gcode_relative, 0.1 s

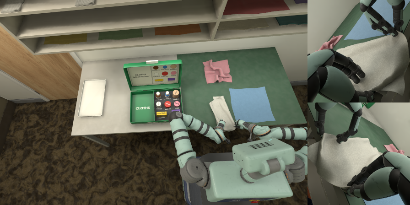R 382 -158 26, 9 12 -99, 84 53 14, 0, tips 13 33 105, 18 39 105, 6 42 105. L 387 -44 26, 13 -13 -98, -87 46 -17, 25, tips 12 -21 105, 18 -59 105, 3 -58 105. Base. Camera 94 363 1209, 40 5 -92, -3 -100 -7

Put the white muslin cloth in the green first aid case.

T2 G91 G1 X0.3 Y-0.1 Z0.6 A0.0 B0.0 C0.0 S29.9
